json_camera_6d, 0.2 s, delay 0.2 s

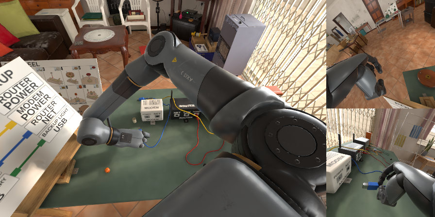R -90 130 620, 23 32 92, 96 5 -26, 0, tips 16 37 107, 24 50 109, 6 45 63, -13 42 57. L -564 54 106, -1 56 83, 91 -34 25, 7, tips 17 -30 107, 25 -62 109, 6 -44 75, -13 -40 67. Base. Head -35 50. Camera 616, 0 -64 -77
{"right": {"position": [-0.090, 0.130, 0.620], "rotation": [0.125, -0.946, 0.299, 0.964, 0.045, -0.261], "gripper": 0.000, "thumb": [0.016, 0.037, 0.107], "index": [0.024, 0.050, 0.109], "middle": [0.006, 0.045, 0.063], "ring": [-0.013, 0.042, 0.057]}, "left": {"position": [-0.564, 0.054, 0.106], "rotation": [-0.423, -0.754, 0.503, 0.906, -0.344, 0.246], "gripper": 0.007, "thumb": [0.017, -0.030, 0.107], "index": [0.025, -0.062, 0.109], "middle": [0.006, -0.044, 0.075], "ring": [-0.013, -0.040, 0.067]}, "base": [0.000, 0.000, 0.000], "head": [-0.612, 0.874]}

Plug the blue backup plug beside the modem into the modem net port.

{"right": {"position": [-0.088, 0.129, 0.620], "rotation": [0.142, -0.936, 0.322, 0.968, 0.064, -0.241], "gripper": 0.000, "thumb": [0.019, 0.048, 0.102], "index": [0.023, 0.040, 0.102], "middle": [0.006, 0.045, 0.063], "ring": [-0.013, 0.042, 0.056]}, "left": {"position": [-0.565, 0.054, 0.106], "rotation": [-0.423, -0.754, 0.503, 0.906, -0.344, 0.246], "gripper": 0.007, "thumb": [0.018, -0.029, 0.108], "index": [0.025, -0.062, 0.109], "middle": [0.006, -0.044, 0.075], "ring": [-0.013, -0.040, 0.066]}, "base": [0.000, 0.000, 0.000], "head": [-0.611, 0.874]}
